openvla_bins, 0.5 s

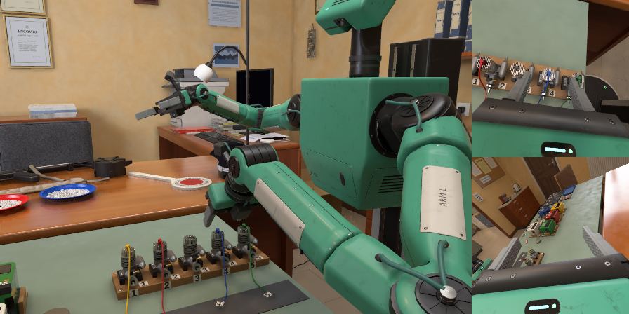R -255 -139 1116, -57 35 -75, -74 19 65, 110. L -28 137 830, -29 60 75, 90 -10 42, 66. Camera 1169, 0 -98 -20

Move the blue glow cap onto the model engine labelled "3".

128 128 128 128 128 128 255 118 142 150 128 128 129 47
